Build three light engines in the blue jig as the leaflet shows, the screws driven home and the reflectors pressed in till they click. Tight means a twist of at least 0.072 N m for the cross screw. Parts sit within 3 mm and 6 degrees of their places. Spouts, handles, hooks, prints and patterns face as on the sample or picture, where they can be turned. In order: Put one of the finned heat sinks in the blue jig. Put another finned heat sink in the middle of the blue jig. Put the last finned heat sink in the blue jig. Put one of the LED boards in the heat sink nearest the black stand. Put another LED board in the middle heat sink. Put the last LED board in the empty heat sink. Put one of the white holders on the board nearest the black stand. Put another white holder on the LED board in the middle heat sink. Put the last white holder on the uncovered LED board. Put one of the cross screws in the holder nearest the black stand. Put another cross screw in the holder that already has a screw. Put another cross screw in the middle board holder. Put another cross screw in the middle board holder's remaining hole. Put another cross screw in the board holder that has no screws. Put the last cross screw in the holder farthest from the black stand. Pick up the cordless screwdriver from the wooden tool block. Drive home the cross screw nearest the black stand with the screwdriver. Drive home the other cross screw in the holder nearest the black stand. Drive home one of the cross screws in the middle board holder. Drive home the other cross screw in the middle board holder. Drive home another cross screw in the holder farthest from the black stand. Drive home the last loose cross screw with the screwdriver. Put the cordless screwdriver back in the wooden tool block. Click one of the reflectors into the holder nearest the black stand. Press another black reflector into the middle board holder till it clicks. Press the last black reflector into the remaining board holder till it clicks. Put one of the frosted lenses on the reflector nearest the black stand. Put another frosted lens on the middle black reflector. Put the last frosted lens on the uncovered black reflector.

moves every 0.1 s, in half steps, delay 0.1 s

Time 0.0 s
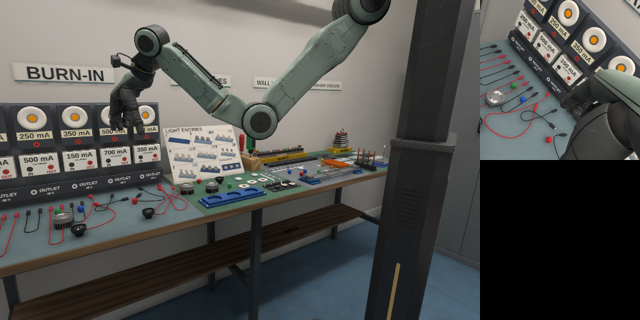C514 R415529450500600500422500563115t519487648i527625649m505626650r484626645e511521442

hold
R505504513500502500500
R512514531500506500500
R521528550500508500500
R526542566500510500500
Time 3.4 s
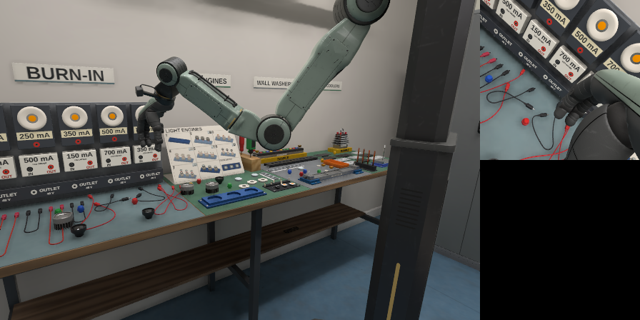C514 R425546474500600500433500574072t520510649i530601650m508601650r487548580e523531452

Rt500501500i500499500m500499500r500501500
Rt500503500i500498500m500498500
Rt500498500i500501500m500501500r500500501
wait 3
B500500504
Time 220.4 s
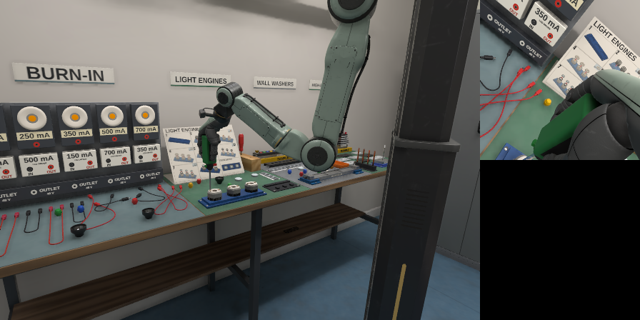C514 R470561502502600502445499584036t519529648i531583650m508585649r486552568e559546449

hold
hold
hold
hold
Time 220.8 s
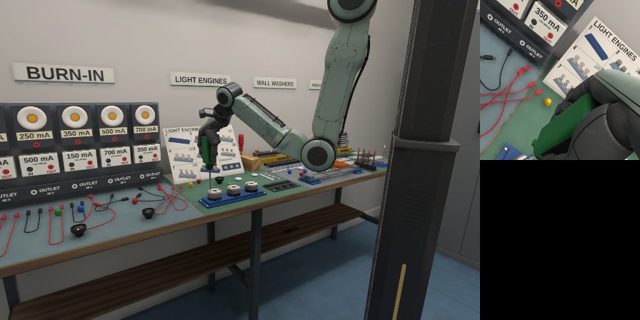C514 R470562502502600502445499584036t519529648i531583650m508585649r486552568e559546449

hold
hold
R502514499
hold
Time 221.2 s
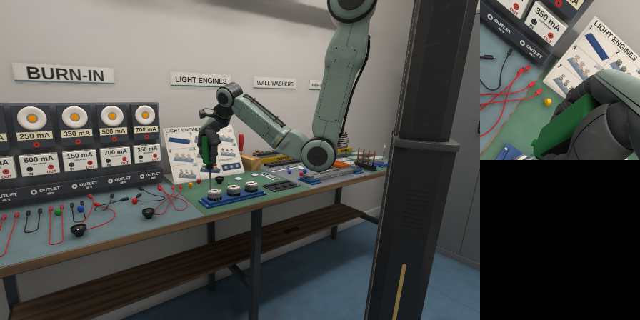C514 R470562502502600502445499584036t519529648i531583650m508585649r486552568e559546449

hold
hold
hold
hold
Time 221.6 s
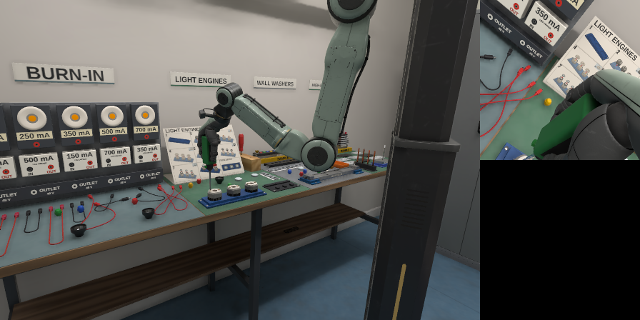C514 R470562502502600502445500584036t519529648i531583650m508585649r486552568e559546449

R503514500
hold
hold
hold
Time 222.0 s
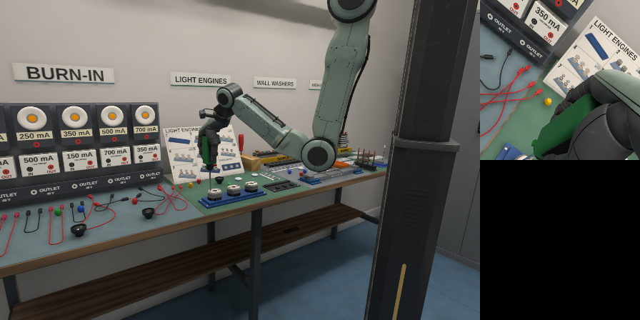C514 R470562502502600502445499584036t518529648i531583650m508585649r486552568e559546449

Rt504526493m500485495
hold
hold
Rt507527493i499490498
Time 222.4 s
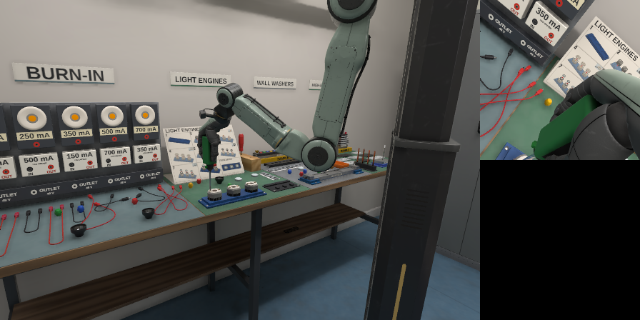C514 R470562502502600502445500583036t516529648i531582650m509585649r486552568e559546449

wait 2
Rt511528493i498492498
hold
Rt512528492m497484495
hold
Rt513528492
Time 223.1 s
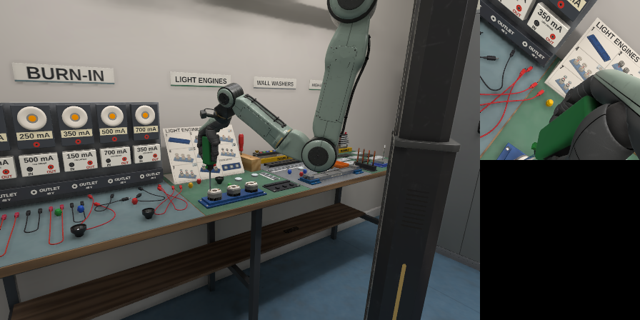C514 R470562502501600501443500582036t514528648i531581650m509586649r486552568e560546449

R504512502499502496500
R504508502499490496500
R503504500500476497500t514528492i498491498
R502502499500468497500
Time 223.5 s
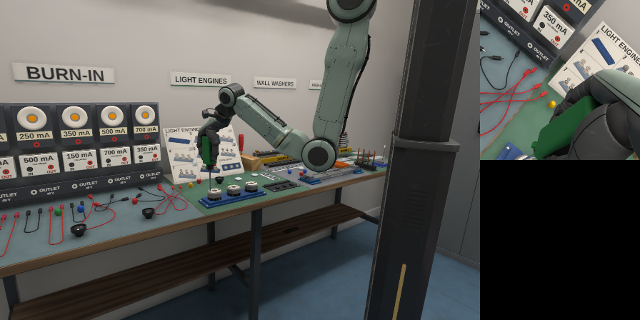C514 R470562502502600501437500578036t517528648i531582650m508586649r486552568e560546449

R502502499499466498500
R500502497500464500500
R500502497500466500500t506528492i499488497m500487496
R502500499499474498500
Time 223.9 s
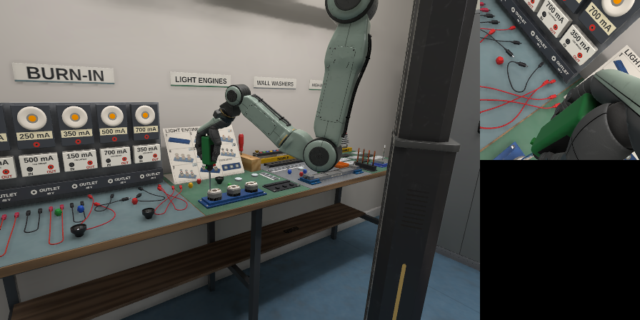C514 R470562502502600502418500557036t525528648i530584650m507583649r486552568e562546449

R502498499499484498500t501527492i499486496m500489496
R500494500500492500500
R501488502t499527493i499486497
R509480509500502500500
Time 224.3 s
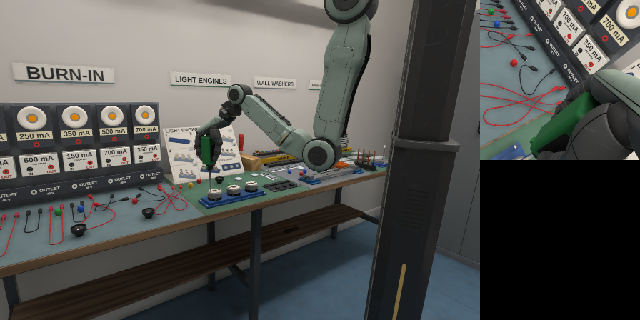C514 R470562501502600502412501548036t526529648i531584650m508583649r486552568e562546450

R518476519500504500500t498527492
R530470540500506500500
R543468560500508500500
R547470574500508500500
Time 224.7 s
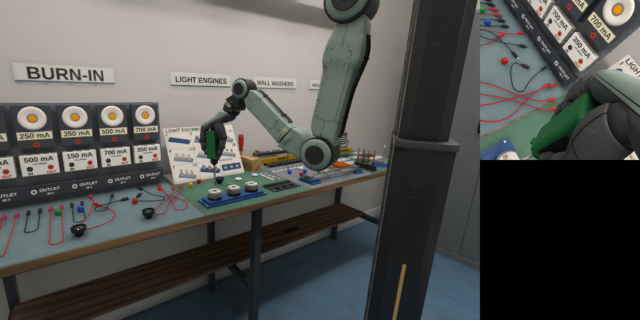C514 R475556508502600502414500550036t524529649i531584650m508583649r486552568e561546451

R550474582499508498500t499527492
R549476588500508500500
R548478589500508500500
R546482590502510499500
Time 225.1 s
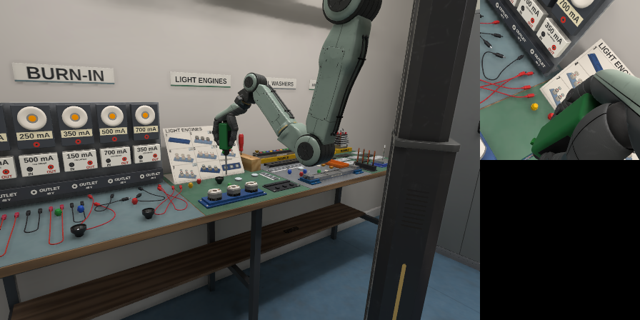C514 R486551526501600501417500556036t522529649i531584650m508584649r486552568e558545458

R543486592502510499500t499526492
R540488592500508500500
R538488593500508500500
R537490594502508499500
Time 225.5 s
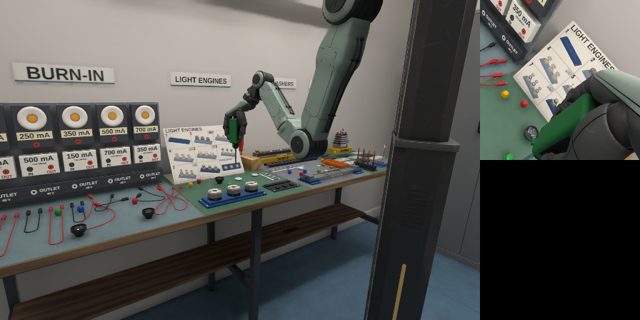C514 R496548546501600501421501561036t521529648i531584650m508584649r486552568e556542469

R534492593502508499500
R533494592502510499500
R532494595503510500500
R531496596503508500500
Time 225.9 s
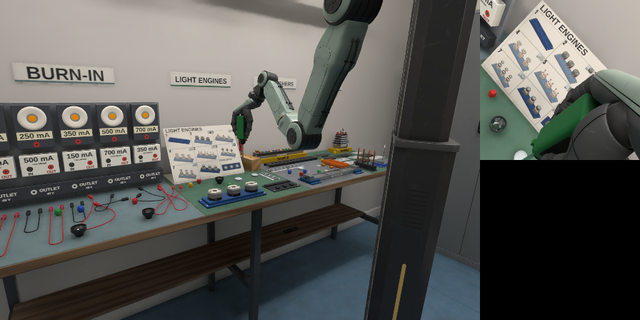C514 R503547567502600500425501566036t521529648i531583650m508584649r486552568e555538482

R529498597502508499500
R526500596502510499500
R525502598503510500500t499527492i499488497m500487496
R524504596503508500500
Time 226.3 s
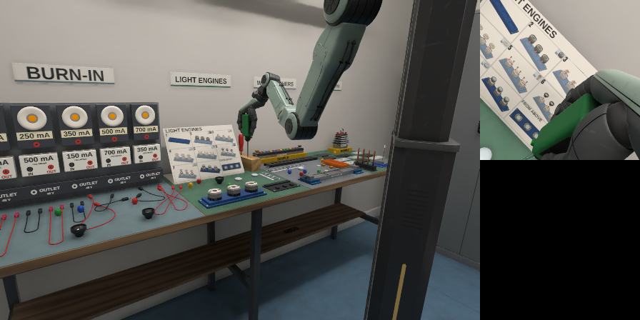C514 R510547589502600500429502571036t520529648i531583650m508584649r486552568e555531496

R522506597503508500500
R518508598503508500500
R513508598503508500500
R510510591503508500500
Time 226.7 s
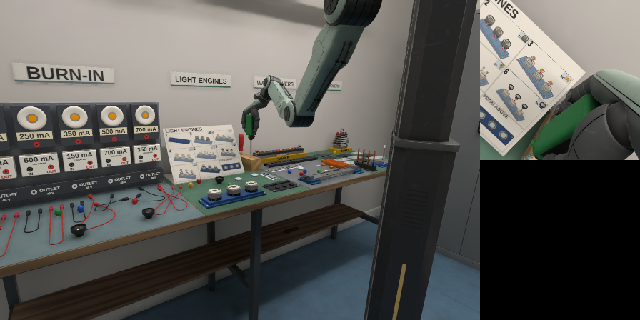C514 R514550610502600500433501575036t519529648i531583650m508585650r486552568e555521510

R506512581503508500500
R500512566503508500500
R497508551
R495506531
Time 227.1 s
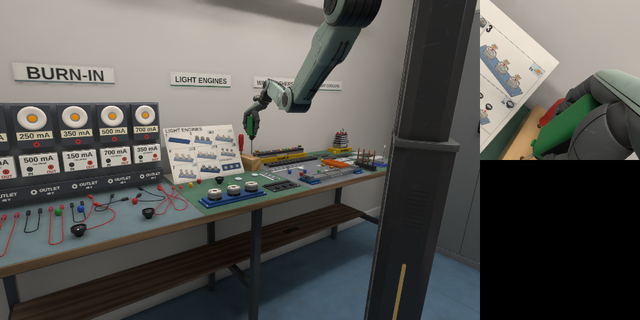C514 R516553627502600499438502578036t519529648i531583650m508585650r486552568e555508522

R496500512503502500500t502526493m499485495
R497498500
hold
hold
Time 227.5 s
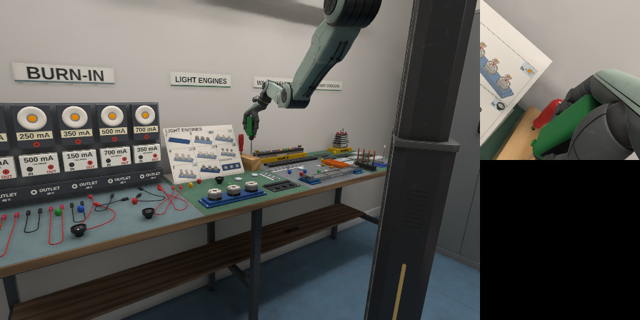C514 R516553630502600500438501579036t519529648i531583650m508585650r486552568e554504525

hold
hold
R498496501
hold
hold
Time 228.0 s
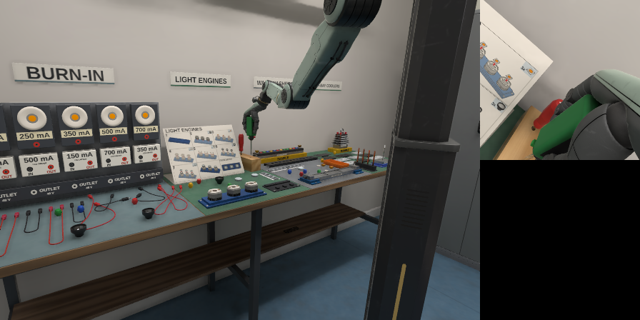C514 R515554630502600500439501579036t519529648i531583650m508585650r486552568e554505525

hold
R499508498503498500500
R498518497506498501500
R498522497
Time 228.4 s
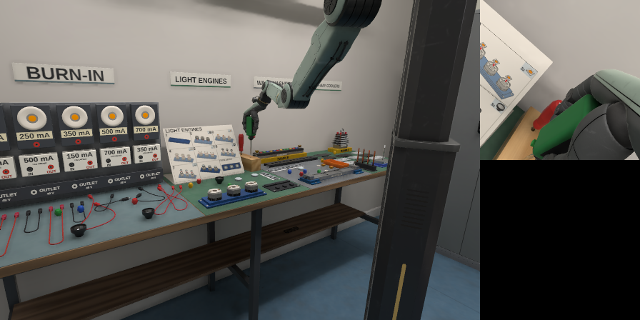C514 R515554630502600501438500578036t519529648i531583650m508585650r486552568e554505525

R499518498
R500522500
R502528499
R502532499t503527492
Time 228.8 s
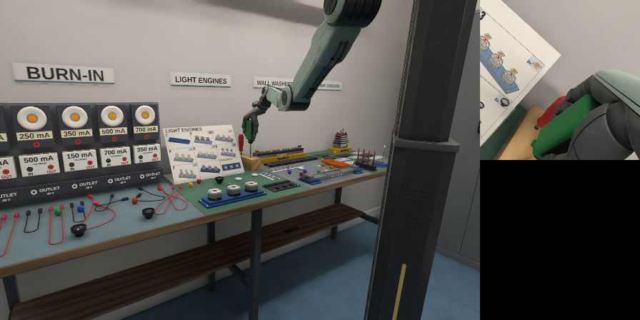C514 R515560630501600503438499578036t519529648i531583650m508585650r486552568e554507524

R502536499
R500536500
R500532500
R499524498
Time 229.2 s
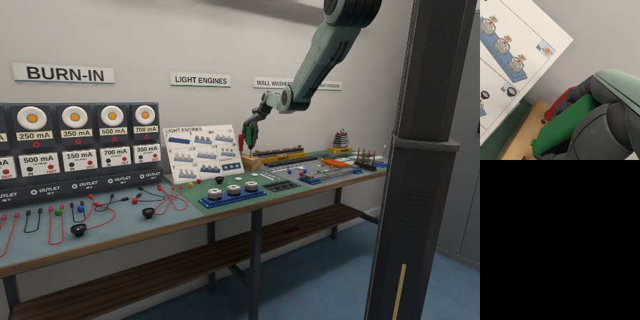C514 R515568630501600503438499578036t520529648i531583650m508585650r486552568e554506524

R499518498t502520495i499491498m500489496
Rt500507499i500497500m500496499
R500500500t500499500i500501500m500501500
hold
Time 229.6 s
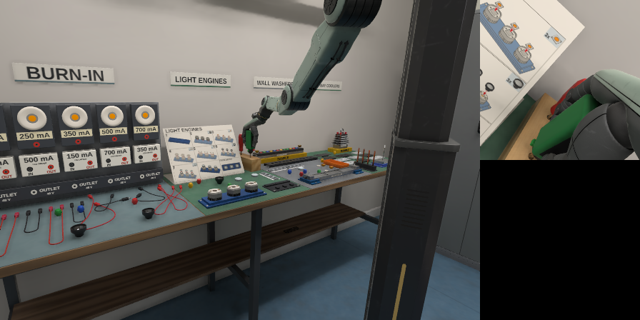C514 R515572630501600503438499578037t520528649i531584650m508585650r486552568e554506524

Ri500501500m500501500
Rt500500499i500501500
Rt500498500i500503500m500503500
Rt500494500i500506500m500505500r500499503
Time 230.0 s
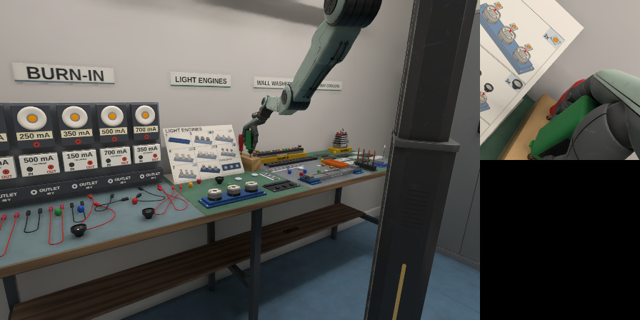C514 R515572630501600503438498578041t520526648i531586651m508587650r486552568e554506524

Rt500495500r500499506
Rt500497500i500502499m500501499r500499506
Rr500499506
Rr501498505
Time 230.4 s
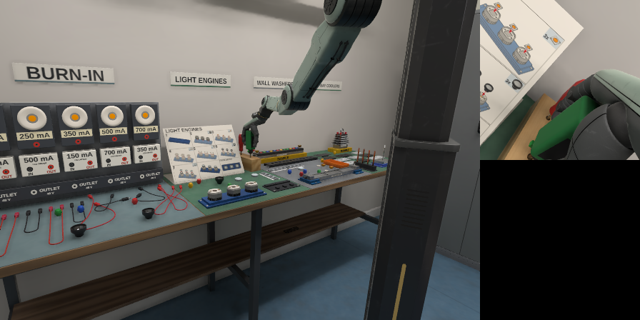C514 R515572630501600503438498578051t520521648i531591650m508591650r486551573e554506524

Rt500501500r501498505
hold
hold
R500478500
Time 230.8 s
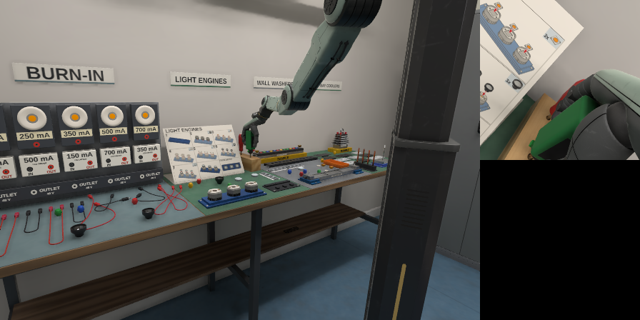C514 R515572630501600503438498578050t520521648i531590650m508590649r487548579e554506524

R500456500
R500442500
R500438497
R500432500
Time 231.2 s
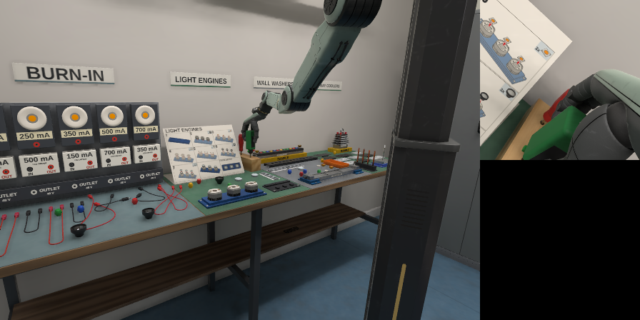C514 R515564630501600503438498578050t520522648i531590650m508590649r487548580e554507523

R500432500
R500430500
R500432500
R498442501
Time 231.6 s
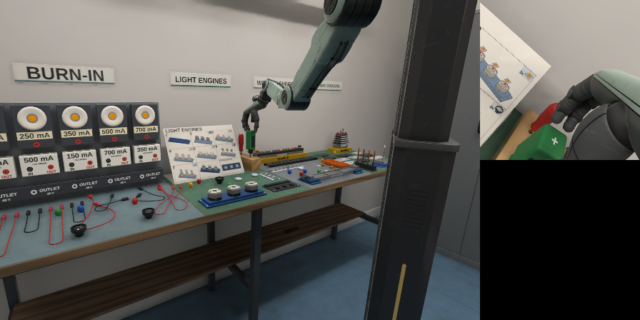C514 R515549630501600503438498578050t520522648i531590650m508590649r487548580e554506524

R498456501
R500478500
R500494500
hold
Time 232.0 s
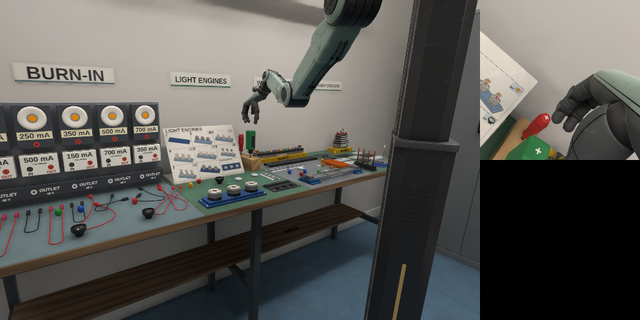C514 R515540630501600503438498578050t520522648i531590650m508590649r487548580e554503526

hold
Rm500500501
Rt500496501i499505502m500495498
Rt500486502i496517503m498477485
Rt500475501i494522501m499468466
Rt500472498i493526497m500472450
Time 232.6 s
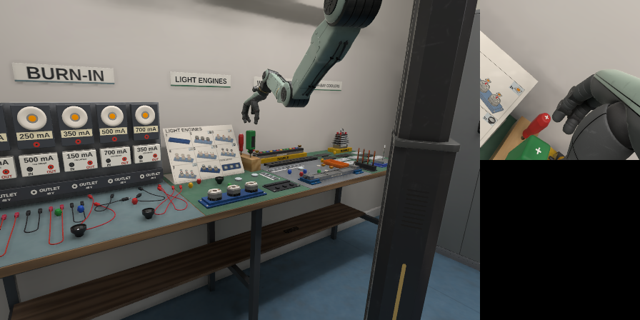C514 R515540630501600503438498578055t519516650i530599652m507580644r487548580e554503526

Rt500481497i493518496m502486464
Ri495509497m501498481
Rm500500491
hold
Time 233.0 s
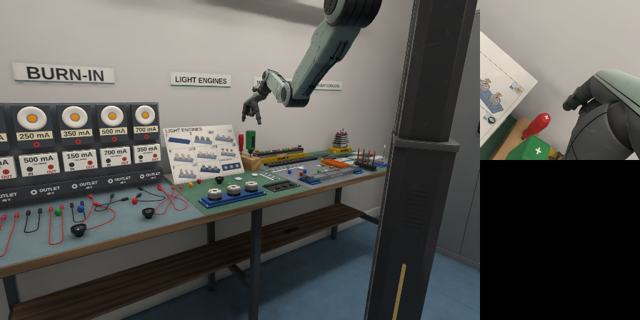C514 R515540630501600503438498578081t519488648i521625649m508553595r487548580e554503526

Rt500499500
hold
hold
R488498479500498500500t500502501i499498501
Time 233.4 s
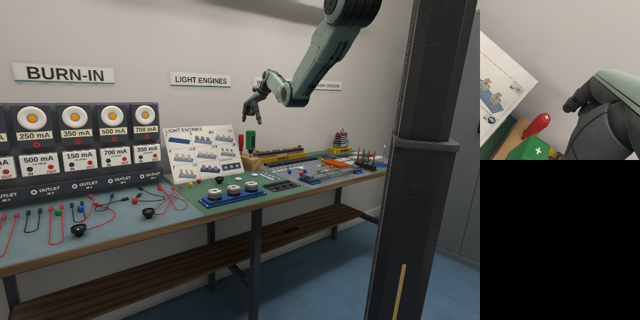C514 R515540630501600503438498578082t519487647i520622650m508553589r487548580e554503526

R476500456500494500500t500505501i499495500
R463514438500490500500t500508501i500492500
R455528426498488501500t500509501i500491500
R455542422498488501500t500510500i500490500
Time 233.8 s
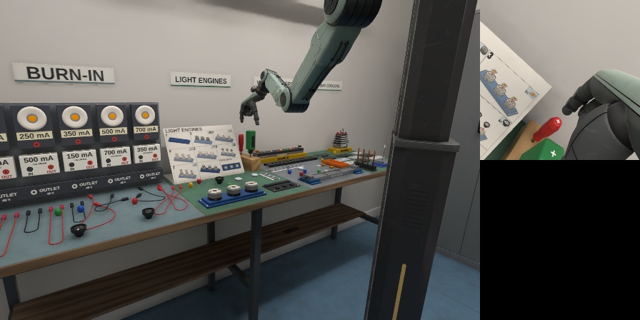C514 R510541622501600503435498576073t520492649i519615650m508553589r487548580e552510521

R456548423498488501500t500510500i500490500
R457552425498486501500t500510500i500490496
R458556427498486501500t500509499i500490490
R459560428498488501500t500510493i501491485
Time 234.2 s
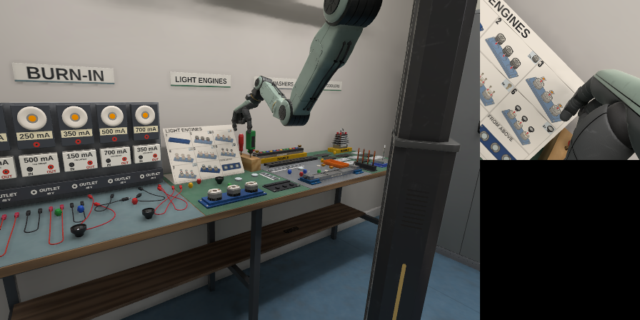C514 R500551605500600503428498569053t520505649i520601649m508553589r487548580e550521508

R458562430498488501500t501511486i502493487
R459564431498486501500t502510482i502497492
R461566434498486501500t501504490i501497496
R463568438498488501500t500502496i500500499
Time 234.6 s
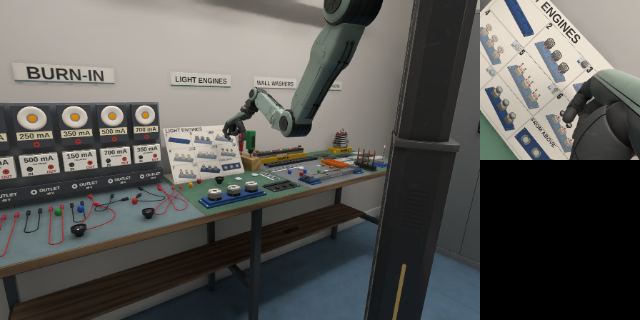C514 R491564590499600503421498562032t521520635i522590632m508553589r487548580e549530496

R466570438498488501500t499503500i500496499m500500499r500500499
R467574440500486503500t500500499i500499500m500499500r499500500
R467576443501486502500t500501500
R469576449500488500500t501500498i500501500m500500501r500500501
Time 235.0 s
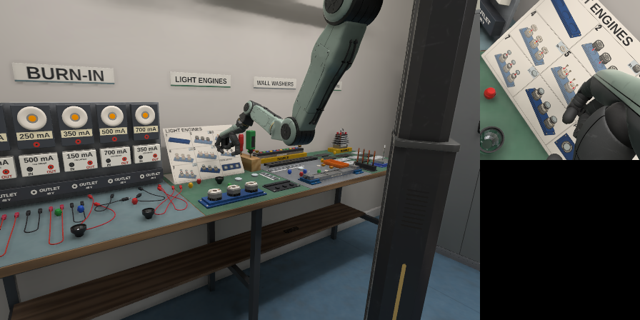C514 R483580576498600502415498553028t521523631i522588631m508553589r487548579e550535486

R472572454498490501500t501501498
R480558465500492503500
R488542476500494503500
R495520489500496500500
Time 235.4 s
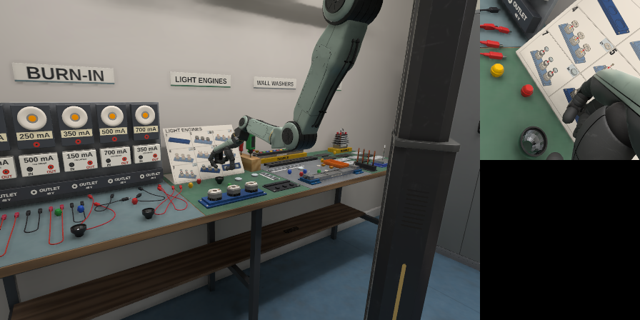C514 R477595566498600501411497546028t522524629i522589631m508553590r487548580e550538481

R499506496
hold
hold
R497510495
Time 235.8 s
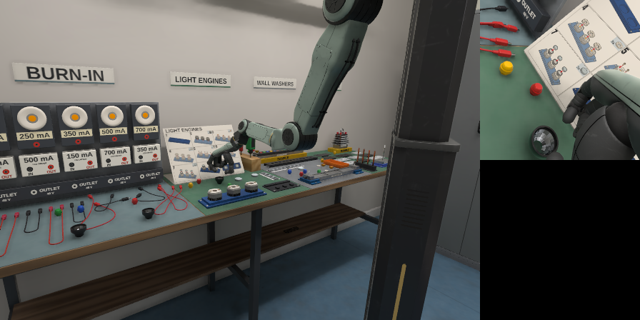C514 R477598565498600501411497545028t522524629i522589631m508553590r487548580e550538480

R493522490500500503500
R493524490
R497518495
R497514500
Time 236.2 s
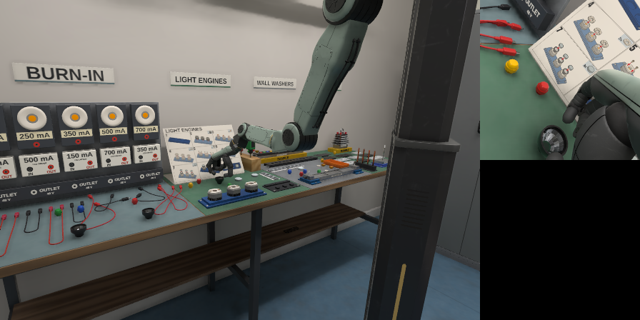C514 R476602563497600501411496545028t522524629i522589631m508553590r487548580e550538479

R500512500
R500508500
R500502500
hold
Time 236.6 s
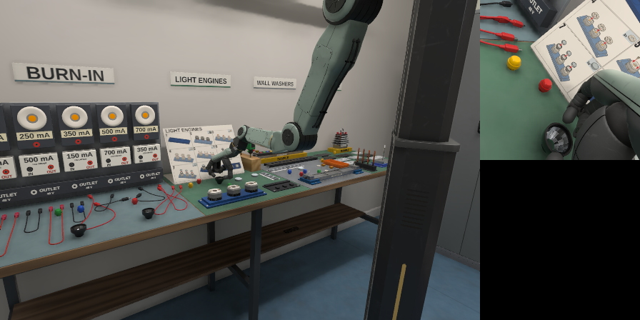C514 R475604563497600501411496545028t522524629i522589631m508553590r487548580e550538479

Rt500502500i500498500
Rt500505500i500495500
Rt500505500i500495500
Rt500504500i501495500
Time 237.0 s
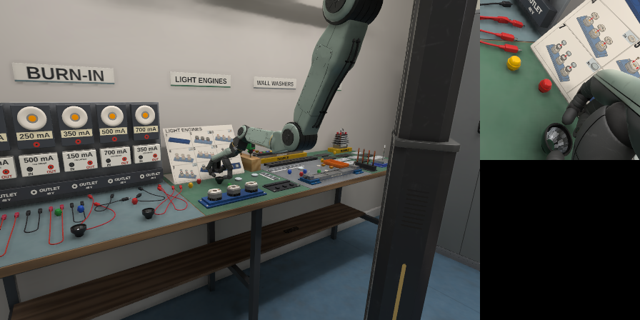C514 R475604563497600501411496545023t522527629i522585631m508553590r487548580e550538479

Ri500496500
Rt500500499i500497499m500500499r500500499
Rt501503498i501495497m500500497r500500497
Rt501507497i501492496m500500496r500500496
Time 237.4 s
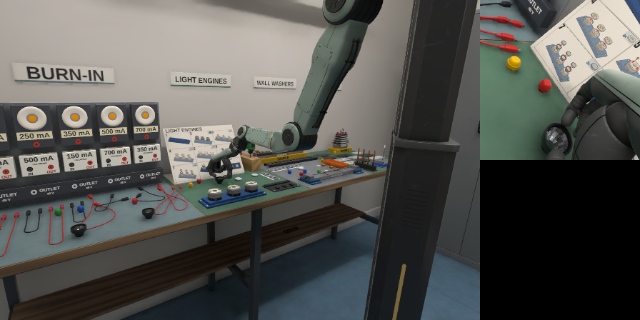C514 R475604563496600501411496545021t522527629i523583631m508553589r487548580e550538479

Rt501508498m500500496r500500496
Rt501509497i502490497m501500496r500500496
Rm501500496r500500497
Rm500500496r500500497
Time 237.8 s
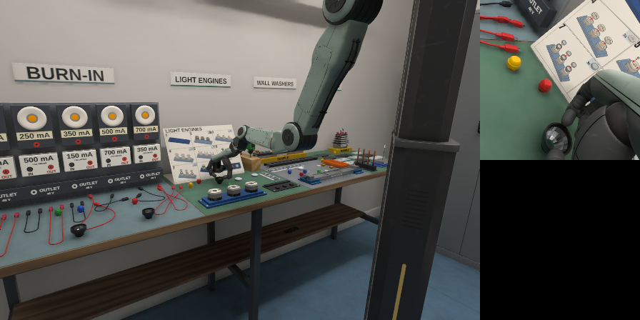C514 R475604563496600501411496545021t522528629i523583631m508553584r487548574e550538479

Rm500500496r500501497
hold
R502494499m500500497r500501497
R504484495
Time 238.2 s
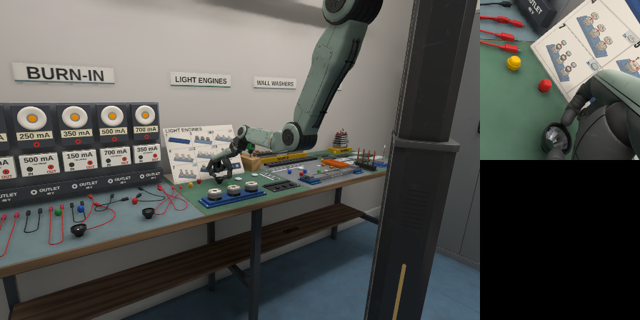C514 R475604563497600501411496545021t522528629i523583631m508553579r487549571e550538479

R517472486m500501497r500501498
R530464474
R544454459r500502499
R556448448
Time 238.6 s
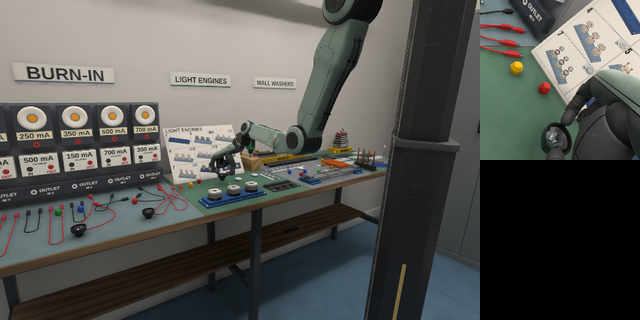C514 R480597559496600502411496545021t522528629i523583631m508554576r487550568e553540475

R565450442
R568456440
R570466436
R572476435
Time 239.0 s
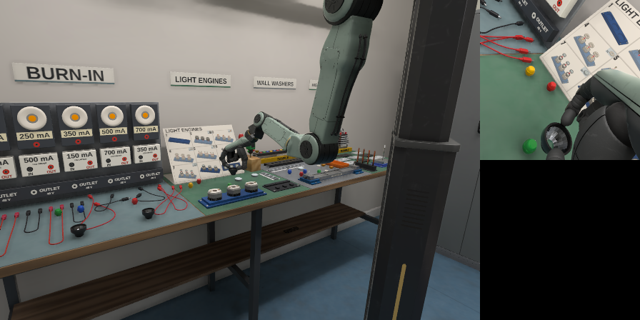C514 R494587546496600502411495545022t522528629i523583631m508554576r487552568e562545461

R572492435
R568506440
R553516453
R536520467
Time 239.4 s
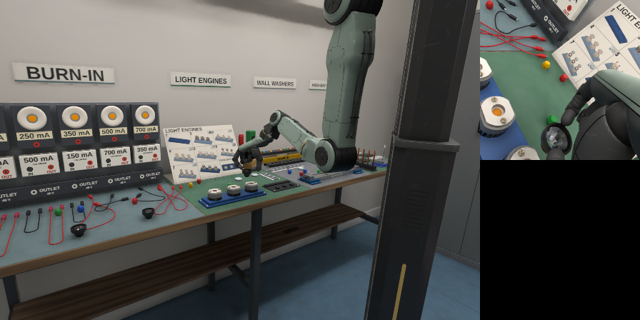C514 R509586533496600502411496545021t522528629i523583631m508554576r487552568e570546445

R518514485
hold
hold
R502512496500500503500t501511496i502488495
